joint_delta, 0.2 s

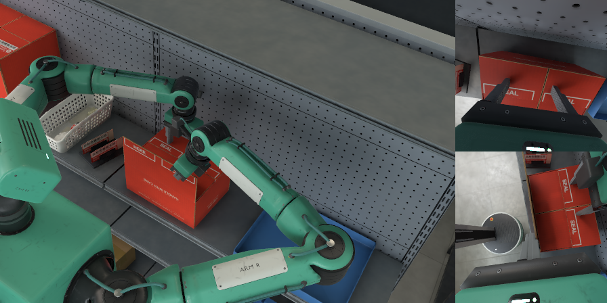R joints 101 46 -88 121 107 -70 -15, 476 -84 213, 1 43 -90, 100 -2 1, 0. L joints 94 16 -91 83 93 -91 65, 630 12 137, 0 0 -100, -2 -100 0, 89. Torso joints 653. Base. Camera -235 -583 1182, 63 32 -71, 53 -84 9

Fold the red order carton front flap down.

R487482488439497501452501 L498498498499499502500501 B500500500
